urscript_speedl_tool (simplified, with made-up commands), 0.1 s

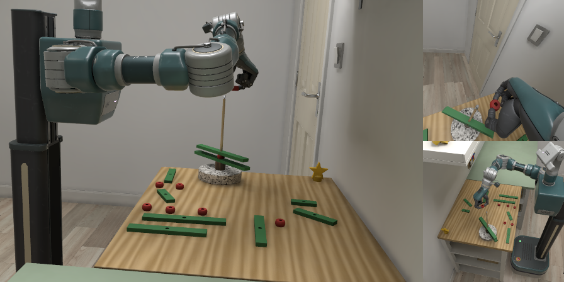R 77 121 1321, -17 97 20, 76 0 65, 8, tips 18 30 107, 18 62 108, 6 44 65, -10 42 58, -22 41 52. Base. Camera 409, 1 21 98, 100 -5 0

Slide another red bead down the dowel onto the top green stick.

speedl(in_tool([0.000, 0.000, 0.000, 0.00, 0.00, 0.00]), a=5)
rq_move(238)
set_thumb([-0.009, -0.013, 0.003])
set_index([-0.009, 0.012, -0.005])
set_middle([0.000, 0.000, 0.016])
set_ring([0.001, -0.001, 0.016])
set_little([0.004, -0.007, 0.010])
set_base([0.000, 0.000, 0.00])
